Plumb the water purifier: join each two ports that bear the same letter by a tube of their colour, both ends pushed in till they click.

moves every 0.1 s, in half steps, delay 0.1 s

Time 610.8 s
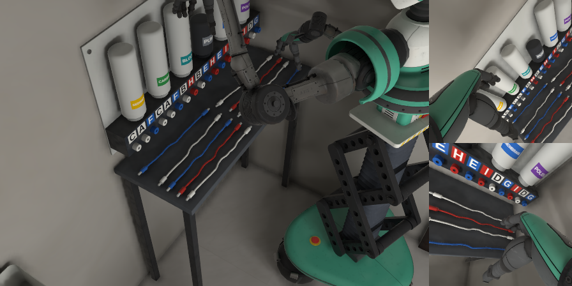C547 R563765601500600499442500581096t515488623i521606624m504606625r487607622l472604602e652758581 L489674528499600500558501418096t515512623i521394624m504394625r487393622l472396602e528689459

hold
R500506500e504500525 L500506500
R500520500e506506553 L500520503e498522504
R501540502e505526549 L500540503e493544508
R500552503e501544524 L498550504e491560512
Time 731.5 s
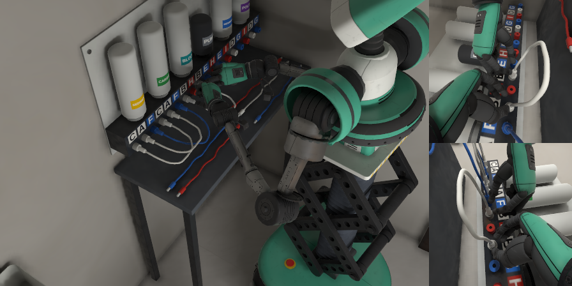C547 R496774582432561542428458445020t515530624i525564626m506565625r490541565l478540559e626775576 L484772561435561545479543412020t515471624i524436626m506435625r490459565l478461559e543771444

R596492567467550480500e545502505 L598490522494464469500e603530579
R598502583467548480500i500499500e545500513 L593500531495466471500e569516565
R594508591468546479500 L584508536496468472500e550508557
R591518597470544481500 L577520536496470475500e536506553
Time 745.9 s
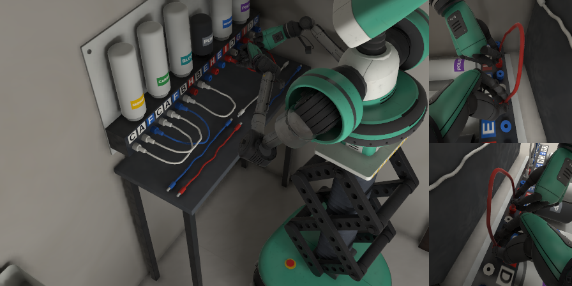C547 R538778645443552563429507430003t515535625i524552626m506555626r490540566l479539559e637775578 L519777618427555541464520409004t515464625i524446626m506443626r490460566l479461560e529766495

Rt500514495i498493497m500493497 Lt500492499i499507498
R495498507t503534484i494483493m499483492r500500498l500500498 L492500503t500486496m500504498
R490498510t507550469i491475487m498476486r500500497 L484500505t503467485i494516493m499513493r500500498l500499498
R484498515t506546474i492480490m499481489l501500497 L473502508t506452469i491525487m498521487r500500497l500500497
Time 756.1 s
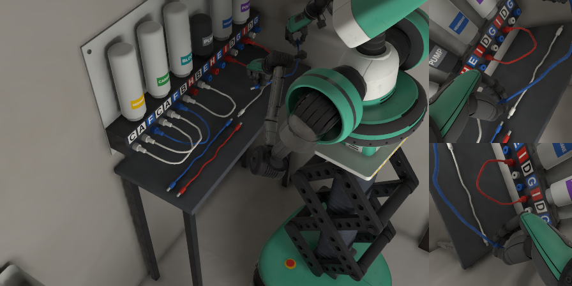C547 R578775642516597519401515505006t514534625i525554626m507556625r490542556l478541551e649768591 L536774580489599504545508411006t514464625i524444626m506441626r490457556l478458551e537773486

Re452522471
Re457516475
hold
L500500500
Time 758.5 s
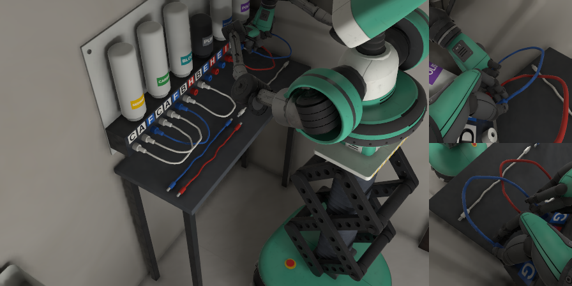C547 R551778664518585549456551426006t514534625i525554626m507556625r490542556l478541551e615740613 L532777637502597524443521421006t514464625i524444626m506441626r490457556l478458551e525737526

hold
hold
hold
L502498499
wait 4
Re489510489
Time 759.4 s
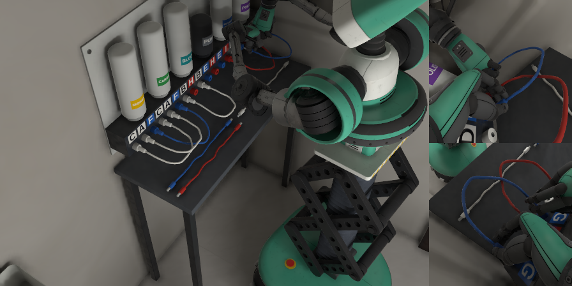C547 R552778664518585549456551426006t514534625i525554626m507556625r490542556l478541551e615741613 L532777637502597524443521421006t514464625i524444626m506441626r490457556l478458551e525737525

Re477516480
Re473520475
R500500500e473516475
Re477514480
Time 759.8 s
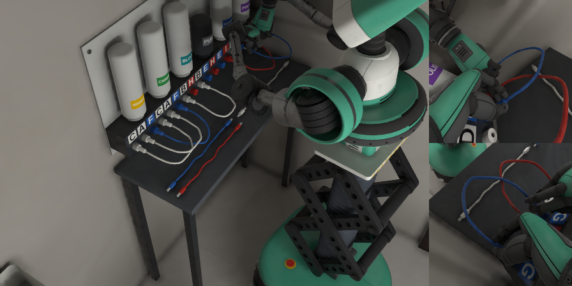C547 R551778664518586549456551426006t514534625i525554626m507556625r490542556l478541551e612743610 L532777637502597524443521421006t514464625i524444626m506441626r490457556l478458551e525737526

hold
hold
hold
hold
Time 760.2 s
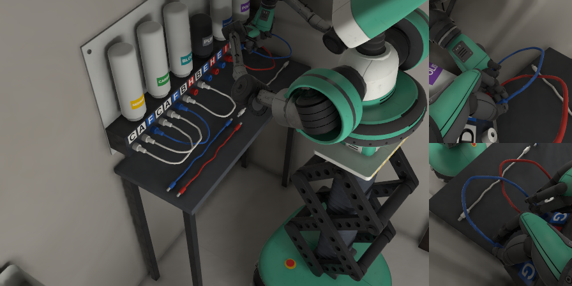C547 R551778664518586549456551426006t514534625i525554626m507556625r490542556l478541551e609745607 L532777637502597524443521421006t514464625i524444626m506441626r490457556l478458551e525737525

R497496500 L500498500
R493496501 L497496500e496492501
R490496503 L494496502e494486502
R491498505 L491498505e497484505
R489498506 L491500507e501486507
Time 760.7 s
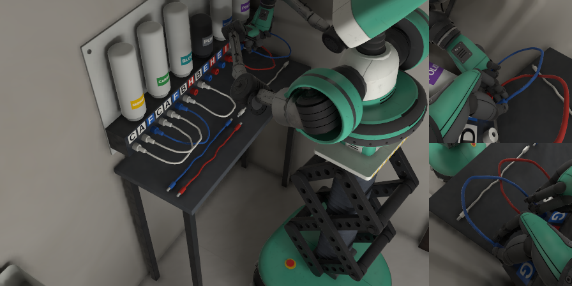C547 R550778664518585549456551426006t514534625i525554626m507556625r490542556l478541551e608743607 L531776638502597524443521421006t514464625i524444626m506441626r490457556l478458551e524736526

R489500506 L491498507e501486507
L494498505501500502500e501490504
hold
hold
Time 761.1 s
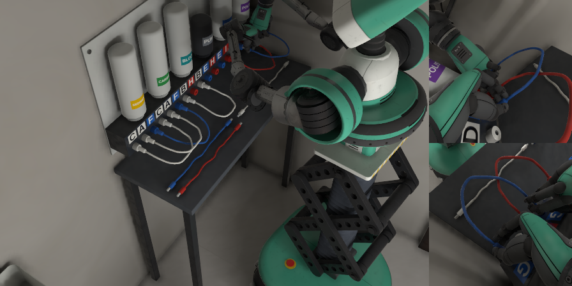C547 R549778665518586549456551426006t514534625i525554626m507556625r490542556l478541551e606741608 L530776639502597524443521421006t515464625i524443626m506442626r490457556l478458551e524733527

R498500501 L497500500
hold
hold
L494500499
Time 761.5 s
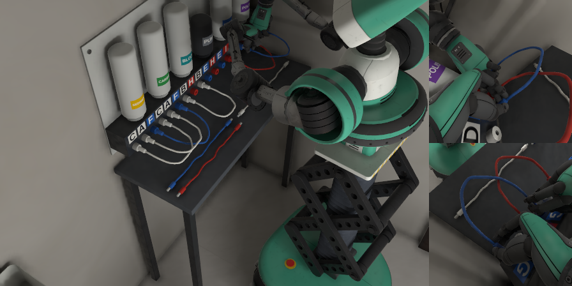C547 R549778665518585549456551426006t514534625i525554626m507556625r490542556l478541551e606741608 L530776639501597524443521421006t515464625i524443626m506442626r490457556l478458551e524733527

R497500502 L492500499
R494500505 L490502500e494490502
R492500506 L487502503e494486502
R491500507 L484502502e495486504
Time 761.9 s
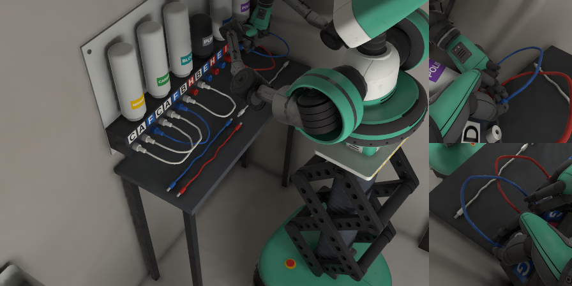C547 R549778666518586549456551426006t514534625i525554626m507556625r490542556l478541551e606741608 L529776639501597524443521421006t515464625i524443626m506442626r490457556l478458551e524733527

R489500509 L483502501e495492504
R487500505 L484502505e499490506
R485500504 L485502507e502490509
L485502507e499488506
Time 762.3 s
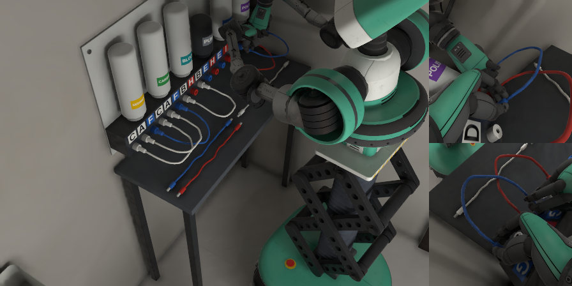C547 R548778666518586549456551426006t515534625i525555626m507557626r490542556l478541551e605739608 L529776639502597524442521421006t515463625i524443626m506441626r490457556l478458551e524731528

R492500506 L487502503e496492501
R498500501 L493500501e492494496
R502500499 L500500500e492496496
R500500497 Le495498497
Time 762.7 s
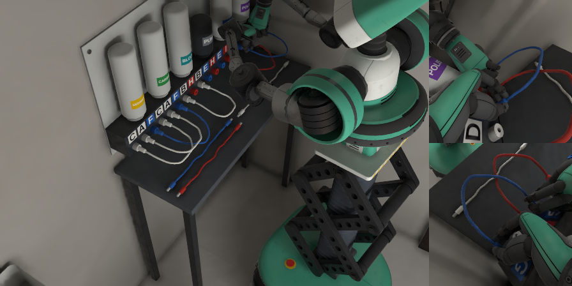C547 R547778666518585549456551426006t515534625i525554626m507557626r490542556l478541551e604739608 L528776639501597524443521421006t515463625i524443626m506441626r490457556l478458551e523729528

hold
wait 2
Rt503522491i497489495m499490495r500501500 Lt502479492i497510496m500510495r500500501l500501501
R497500500t502512496i498497498m499497498r501499502l500500502 L496500501t501490496i499504498m500504498r500500503l501502502
Rt501500499i500506499m500504499r500498507l501497505 Lt500502499i500496499m500498499r500502508l501501504
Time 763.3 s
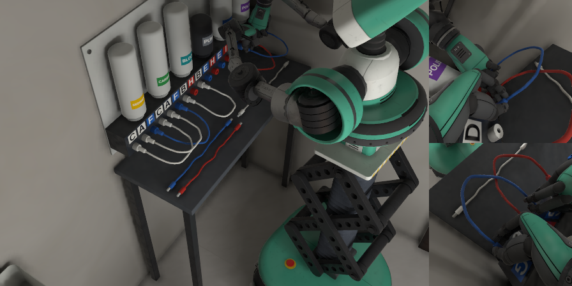C547 R547778666518585549456551426006t515534625i525554626m507556625r490542556l478541551e605740608 L528776639501597525443521421006t515463625i524443626m506441626r490458556l478458551e522729528

R498500501501498502500t500496500i499509500m500507500r500498508l501498504 L496498501501498502500t500507500i500494500m500495500r500501506l501501505
R502500499507496509500t500495500i500508500m500507500r500499506 L499498498506492508500t500507500i500494500r500501503l500501504e475502481
R506500495518496519500t500495500i499505500m500504500r500500504l500500502 L503500498514486517500i500496500m500497500r500500502
R512502493526494530500t500498500i500501500 L508502494520480525500t500502500m500499500r500500502l500501503
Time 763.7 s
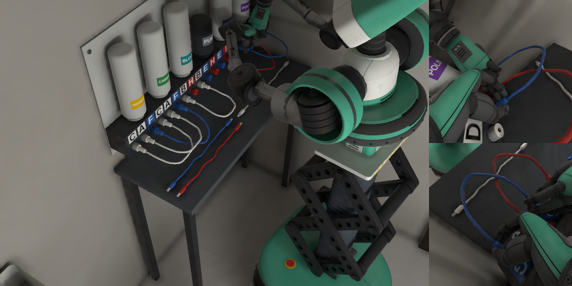C547 R547778666515585551456552427016t515531625i524563626m507563625r490540564l479539556e606741607 L528776639499597526444521420017t515469624i524437626m506437626r490459563l479460556e521729526

R512502493531492537500 L515502490525476531500r500500502
R514502492534490537500t500501500l501500502 L517502489527474532500t500499500r500500502e463490468
R511502491533490535500 L518502491526476530500t500499500i500501500l500500501e481502479
R511504494533490535500e567560453 L513504495525478529500r500501501e500532484
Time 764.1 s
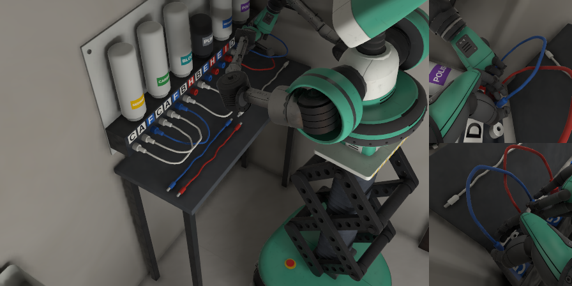C547 R548778665494574567447554435020t515529625i524564626m506564625r490540566l478539558e620757602 L529776639475589539452523415020t515471624i524436625m506436626r490459565l479461559e512729518

R511506494532490538500l500500501 L513504497527474532500e520564487
R512508493535490541500 L512504496531470537500
R511506491536490540500 L513502497532470538500
R511506494533492535500 L510500497527474532500
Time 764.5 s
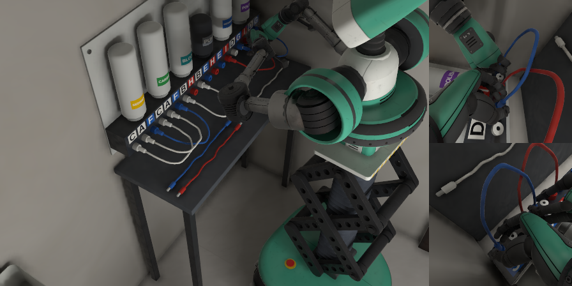C547 R550778665472553580437552443019t515530624i524564626m507564625r490540566l479539559e634768591 L531777638450572547461530413019t515470624i524437625m506436626r490460566l478461559e515739516

R508504497523494526500 L506502498520482522500
R503502500511496514500 L500500500510490513500
hold
L497500500
